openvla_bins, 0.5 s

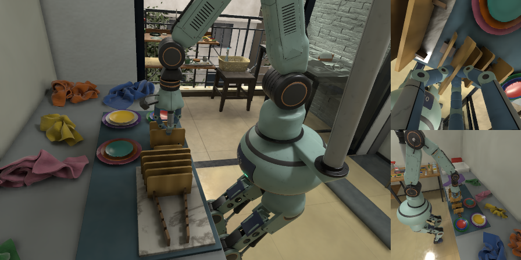R -91 -3 791, -10 83 54, -22 -55 81, 1, tips 0 -13 146, 6 4 145, -5 4 145. Base. Camera 548, 9 -84 -53

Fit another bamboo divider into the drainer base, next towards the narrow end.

141 115 55 150 126 133 7 128 128 128 128 128 128 128 128 128 128 128 128
